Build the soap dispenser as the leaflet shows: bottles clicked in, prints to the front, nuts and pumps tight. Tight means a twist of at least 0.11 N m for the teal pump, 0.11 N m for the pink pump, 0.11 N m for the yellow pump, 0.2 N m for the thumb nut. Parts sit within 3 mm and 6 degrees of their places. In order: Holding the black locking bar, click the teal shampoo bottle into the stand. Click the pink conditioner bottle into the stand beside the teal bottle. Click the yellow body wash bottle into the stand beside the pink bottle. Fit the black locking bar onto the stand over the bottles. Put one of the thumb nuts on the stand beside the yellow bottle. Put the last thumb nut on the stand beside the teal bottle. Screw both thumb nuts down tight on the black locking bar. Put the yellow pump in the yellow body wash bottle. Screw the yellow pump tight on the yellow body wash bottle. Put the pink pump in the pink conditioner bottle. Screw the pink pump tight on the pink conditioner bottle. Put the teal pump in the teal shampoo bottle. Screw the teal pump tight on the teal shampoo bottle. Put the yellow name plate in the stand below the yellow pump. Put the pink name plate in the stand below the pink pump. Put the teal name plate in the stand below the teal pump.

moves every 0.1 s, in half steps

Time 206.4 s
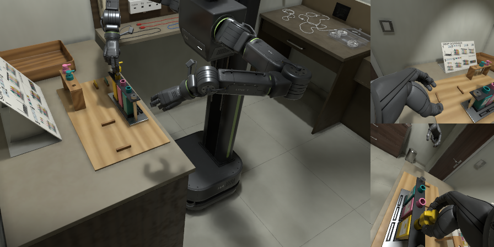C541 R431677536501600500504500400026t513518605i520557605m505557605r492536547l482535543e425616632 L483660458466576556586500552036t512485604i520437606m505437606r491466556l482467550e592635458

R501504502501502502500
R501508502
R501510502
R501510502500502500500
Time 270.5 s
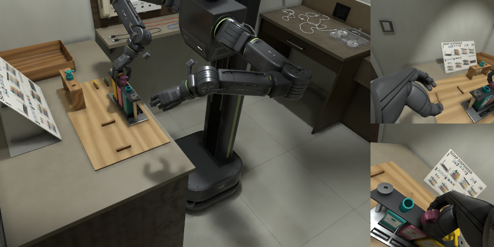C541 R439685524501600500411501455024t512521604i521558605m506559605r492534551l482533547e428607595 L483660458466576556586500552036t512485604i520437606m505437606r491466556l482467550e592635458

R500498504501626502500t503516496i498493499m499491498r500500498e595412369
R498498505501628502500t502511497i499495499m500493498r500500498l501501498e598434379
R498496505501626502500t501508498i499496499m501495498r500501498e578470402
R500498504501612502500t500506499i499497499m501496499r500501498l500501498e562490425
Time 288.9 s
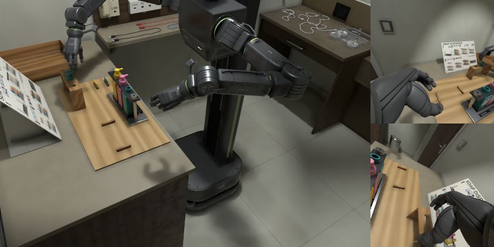C541 R391675535501600500488501401062t512502604i520577606m505577605r492533555l482533550e423620624 L483660458466576556585500552036t512485604i520437606m505437606r491466556l482467550e592635458

R422526521498480501500
R450528515499486503500
R471524509
R489516505
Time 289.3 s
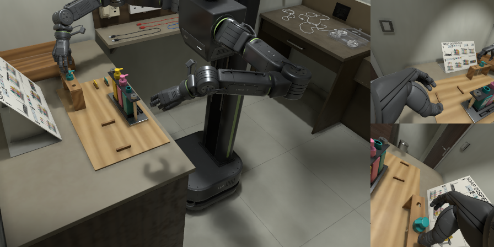C541 R377680538500600499499500400062t512502604i520577606m505577605r492533555l482533550e422627619 L483660458466576556586500552036t512485604i520437606m505437606r491466556l482467550e592635458

hold
hold
R501500502
hold
hold
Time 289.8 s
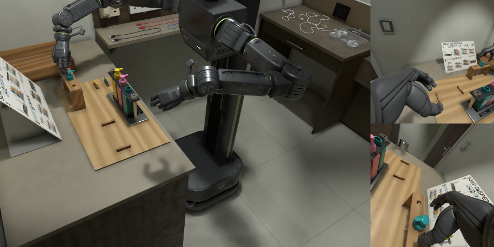C541 R376681538500600500499500400062t512502604i520577606m505577605r492533555l482533550e422628618 L483660458466576556586500552036t512485604i520437606m505437606r491466556l482467550e592635458

R501512502502500499500t500506500i500496500m500495500
R501524502e499508487 Le499498498
R503536501t500506500m500495500e499514487
R503540501t500505500i500496500m500495500e499516489
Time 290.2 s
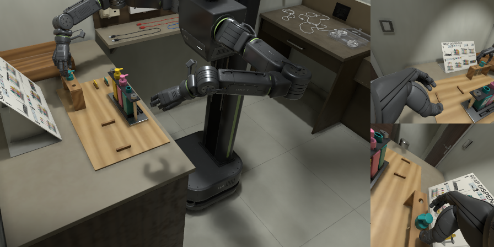C541 R377686538500600500500500400052t512508604i520573606m505572605r492533555l482533550e422629617 L483660458466576556586500552036t512485604i520437606m505437606r491466556l482467550e592635458

R503538501t500505500i500496500m500495500
R501532502t500505500m500495500
R501522502t500504500i500496500m500495500
Rt500504500i500496500m500495500
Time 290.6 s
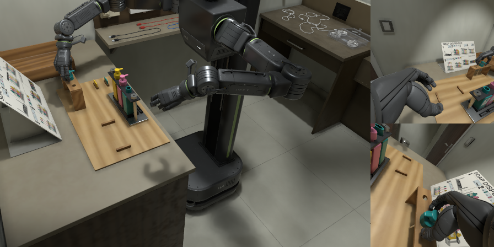C541 R376691538500600500499500400042t512513604i520568606m505566605r492533555l482533550e422632616 L483660458466576556586500552036t512485604i520437606m505437606r491466556l482467550e592635458

Rt500504500i500495500m500495500
Rt500504500i500495500m500495500
Rt500504500i500494500m500495500
Rt500503500i500494500m500495500
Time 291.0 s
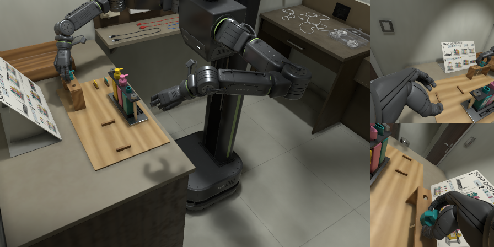C541 R376691538500600500500500400031t512517604i520562606m505560605r492533555l482533550e422632616 L483660458466576556586500552036t512485604i520437606m505437606r491466556l482467550e592635458

Rt500503500i500494500m500495500
Rt500499500i500494500m500499500
Ri500494500m500501500
Rt500505499i500497499m500497499
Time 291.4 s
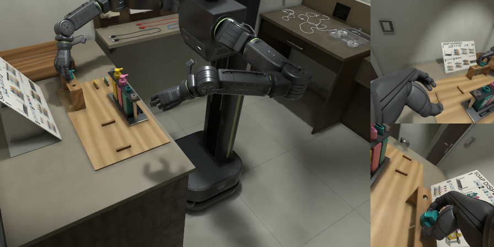C541 R376691538500600500499500400030t512515604i520557606m505559606r492533555l482533550e422632616 L483660458466576556586500552036t512485604i520437606m505437606r491466556l482467550e592635458

Rt501516497i499494498m500493498r500501498l501500499
Rt502517497m500492498r500500497l501500498
R502498504t502513497m500494498
R504498503500498500500t502514497i499493498m500493498r500500498l501500498
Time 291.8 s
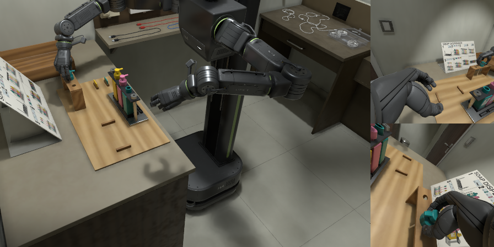C541 R376691538500600500500500400026t513518604i520557606m505557605r492534552l482533548e422632616 L483660458466576556586500552036t512485604i520437606m505437606r491466556l482467550e592635458

Rt501517496i499491498m500492497r500500498l501500498
R504498503r500500498
Rr500500498l500500498
Rt501518496m499492497r499500498l500500498
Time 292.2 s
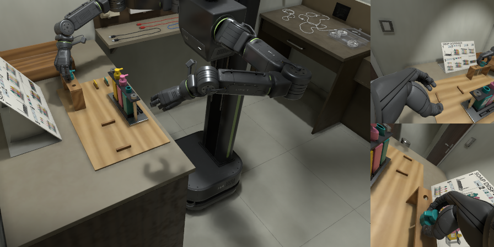C541 R377691538500600501500501400026t513518604i520557606m506557605r492534551l483533546e422632616 L483660458466576556586500552036t512485604i520437606m505437606r491466556l482467550e592635458

Rt502518495i498491497m499491497r499500498
Rt502519495i498490497l500501498
R502496504r500501498
R501482502t502520494m500491496
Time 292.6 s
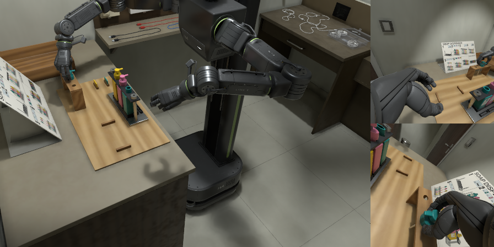C541 R377691538500600501500501400026t513519604i520557605m505556605r492534548l482534544e422632616 L483660458466576556586500552036t512485604i520437606m505437606r491466556l482467550e592635458

R501462502i499489497l500501499
R501432502498500501500t502521494m500490496r500501499
R501408502
R502390504e504446505
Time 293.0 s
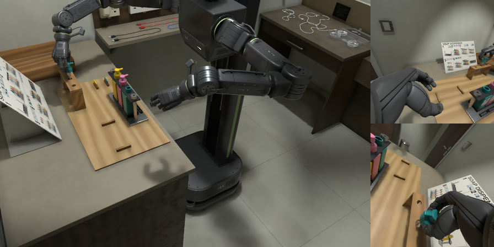C541 R377679538500600500500500400025t513519604i520557605m505556605r492535547l482535543e422628618 L483660459466576556586500552036t512485604i520437606m505437606r491466556l482467550e592635458

R504384503t502522493r500501500l500501500
R511392499i498488496
R522408494t502523493
R544426486m500489496
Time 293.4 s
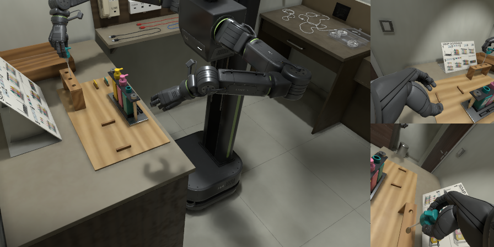C541 R379661538500600500500500400025t513519604i520557605m505556605r492536547l482535543e423619619 L483660458466576556586500552036t512485604i520437606m505437606r491466556l482467550e592636458

R567442478
R591458468e509460515
R610472462499498498500e510460511
R622482458
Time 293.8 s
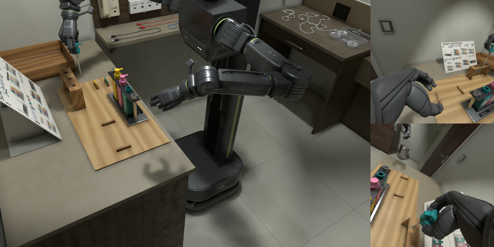C541 R394654531499600500501500400025t513519604i520557605m505556605r492536547l482535543e424612621 L483660459466576556586500552036t512485604i520437606m505437606r491466556l482467550e592635458

R625488457
R625492455
R625494455e512460479
R625492457499498498500
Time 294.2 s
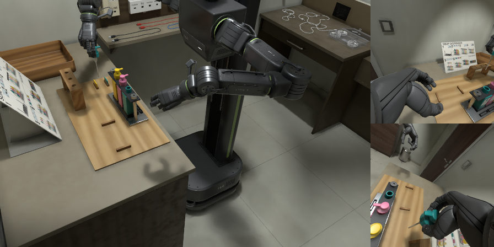C541 R415653523500600500501500400025t513519604i520557605m505556605r492536547l482535543e426605620 L483660458466576556586500552036t512485604i520437606m505437606r491466556l482467550e592635458

R625492457
R622494458
R617496458
R603500465e522460452
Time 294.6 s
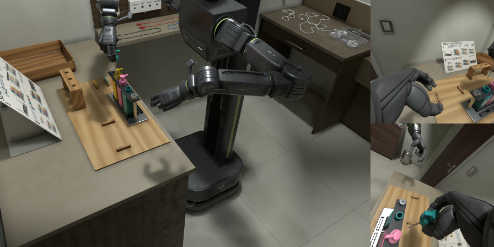C541 R434652516500600500501500400025t513519604i520557605m505556605r492536547l482535543e429598613 L484660458466576556586500552036t512485604i520437606m505437606r491466556l482467550e592635458

R585502474e520466458
R559506484e514476469
R537506489
R518506496
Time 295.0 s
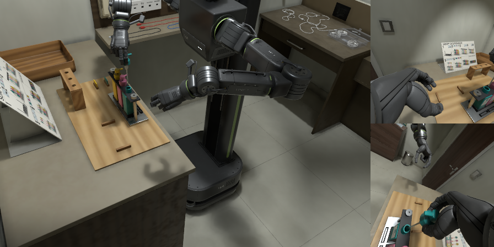C541 R446653511500600500502500400025t513519604i520557605m505556605r492536547l482535543e432593607 L484660458466576556586500552036t512485604i520437606m505437606r491466556l482467550e592635458

hold
hold
R502500504498498501500
hold
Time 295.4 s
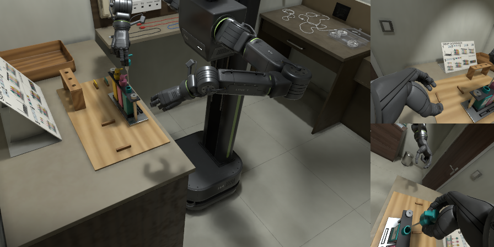C541 R447654511500600499502499400025t513519604i520557605m505556605r492536547l482535543e432593607 L483660458466576556586500552036t512485604i520437606m505437606r491466556l482467550e592635458

hold
R500498504500500500500
R499508503
R499524503502498499500
R497548504502496499500
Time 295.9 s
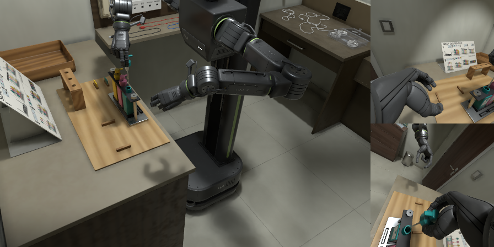C541 R446655511500600500503500400025t513519604i520557605m505556605r492536547l482535543e432593606 L484660458466576556586500552036t512485604i520437606m505437606r491466556l482467550e592635458

R497574504t501523493e490526483
R497588504e491528476
R500590504
R502576504
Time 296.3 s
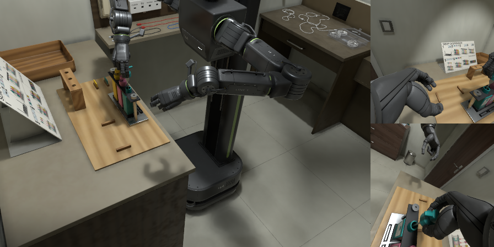C541 R446669511501600500504500400025t512519604i520557605m505556605r492536547l482535543e430598603 L483660458466576556586500552036t512485604i520437606m505437606r491466556l482467550e592635458

R502556504
R502534504
R502516504
hold
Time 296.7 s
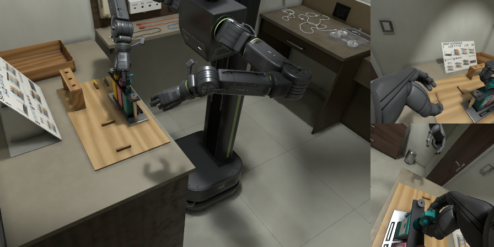C541 R446677511501600500504500400025t512519604i520557605m505556605r492536547l482535543e429601601 L483660458466576556586500552036t512485604i520437606m505437606r491466556l482467550e592635458

hold
hold
R501500502500498500500
R501502502
R501506502
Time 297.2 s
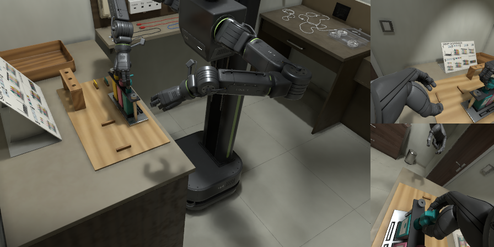C541 R446677511501600500505500400025t512519604i520557605m505556605r492536547l482535543e429602601 L484660458466576556586500552036t512485604i520437606m505437606r491466556l482467550e592635458

R499508503499498503500
R499510503
R502510504498496501500
R502510504
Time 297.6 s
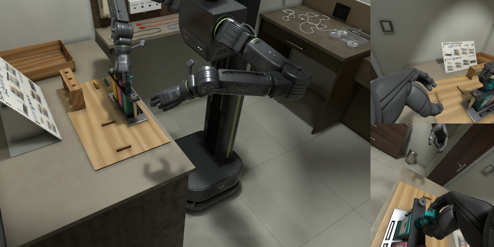C541 R446679511500600500506500400025t512519604i520557605m505556605r492536547l482535543e428602600 L484660458466576556586500552036t512485604i520437606m505437606r491466556l482467550e592635458

R502510504500498500500
R501510502
R501510502
R501510502
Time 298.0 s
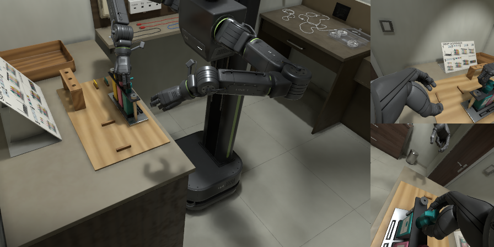C541 R446681511500600500507500400025t512519604i520557605m505556605r492536547l482535543e428604600 L483660458466576556586500552036t512485604i520437606m505437606r491466556l482467550e592635458

R502510504
R502512504e501502493
R502512504
R502512504
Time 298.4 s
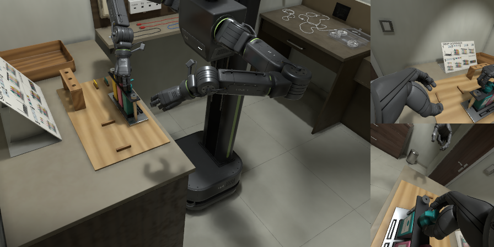C541 R446683511500600500507500400025t512519604i520557605m505556605r492536547l482535543e428604599 L484660458466576556586500552036t512485604i520437606m505437606r491466556l482467550e592635458

R501510502
R501510502
R501500502t503523493i499489497
R499498503
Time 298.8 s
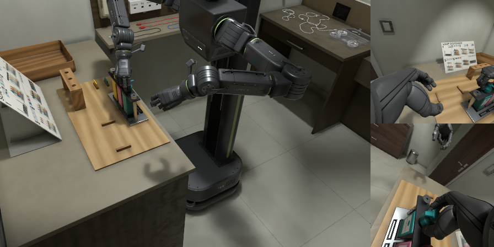C541 R446684511499600500507500400025t512519604i520557605m506556605r492536547l482535543e428605598 L484660459466576556586500552036t512485604i520437606m505437606r491466556l482467550e592635458

hold
hold
R502500504
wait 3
R501500502500502500500
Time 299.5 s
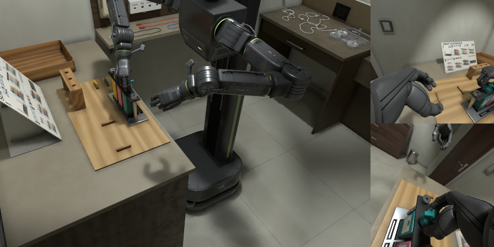C541 R446684511500600500507500400025t512519604i521557605m506556605r492536547l482535543e428605599 L483660458466576556586500552036t512485604i520437606m505437606r491466556l482467550e592635458

R502502504500516500500
R502502504500536500500
R502502504500558500500
R501502502500576500500
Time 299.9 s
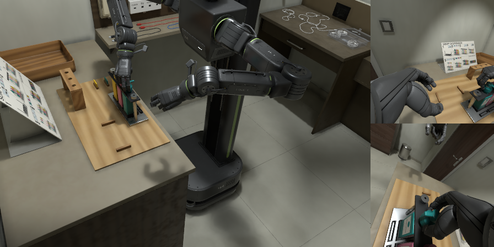C541 R446684511500600501490501401025t512519604i521557605m506556605r492536547l482535543e428605598 L484660458466576556586500552036t512485604i520437606m505437606r491466556l482467550e592635458

R501502502498592501500e501520469
R501500502498604501500t505523493
R501502502498610501500e521508431
R501502502498614501500
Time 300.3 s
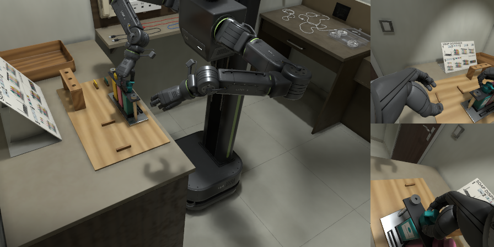C541 R446684512500600501437501422025t512519604i521557605m506556605r492536547l482535543e429607591 L484660459466576556586500552036t512485604i520437606m505437606r491466556l482467550e592635458

R504502503498614501500e546484410
R504502503501614502500e571458398
R501502502501614502500e578458402
R501500502501614502500e580468407
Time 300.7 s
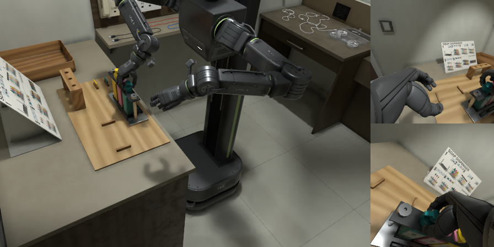C541 R446684512501600500402501478025t512519604i521557605m506556605r492536547l482535543e439602576 L483660459466576556586500552036t512485604i520437606m505437606r491466556l482467550e592635458

R501502502501614502500e585474414
R501502502501614502500e594474418
R503500501499604503500e590480429
R503500501498588501500e577488444
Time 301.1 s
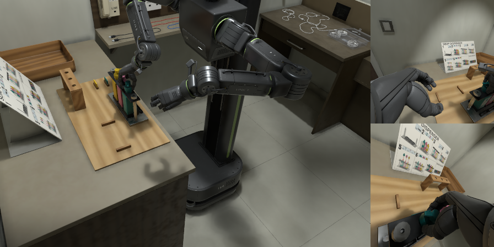C541 R446684512500600501410500543025t512519604i521557605m506556605r492536547l482535543e453598562 L484660458466576556586500552036t512485604i520437606m505437606r491466556l482467550e592635458

R500500500498560501500e555496461
R500500500500532500500
hold
hold
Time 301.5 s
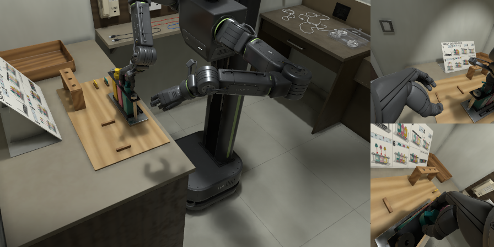C541 R446684512500600500424500565025t512519604i521557605m506556605r492536547l482535543e460597558 L484660459466576556586500552036t512485604i520437606m505437606r491466556l482467550e592635458

hold
R501500502
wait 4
Rt503512497i499494499m499494498
R500500500500498500500t499500500i500499500m500499500
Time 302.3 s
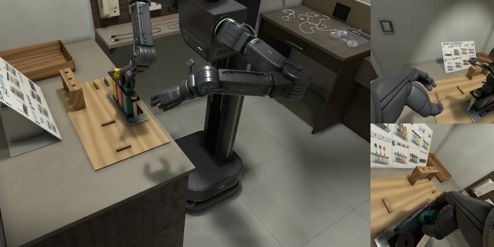C541 R446684512500600501424499565026t513518604i521557605m505557605r492536547l482535543e460597558 L484660458466576556586500552036t512485604i520437606m505437606r491466556l482467550e592635458

Rt500499500i500501500m500501500
R501500502500496500500t500499500i500502500m501502500
R501498502499496498500t500498500i500502500m500502500
R503494501500492500500t500498500i500503500m500503500
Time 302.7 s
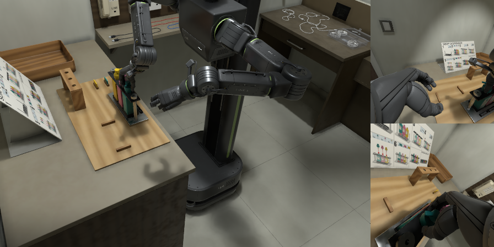C541 R446684512500600501423500563031t512516604i521560606m506559605r492536547l482535543e460596558 L484660458466576556586500552036t512485604i520437606m505437606r491466556l482467550e592635458

R504492503500472500500t501492500i500508500m500510500r500500502l500498502e481498516
R504490503500446500500t501495500m500509500r500499503l500499502e459500530
R504494505499416498500i499506500m500506500r500498504l500498505e430508553
R502496504497394499500r500500504l500499502e409522569
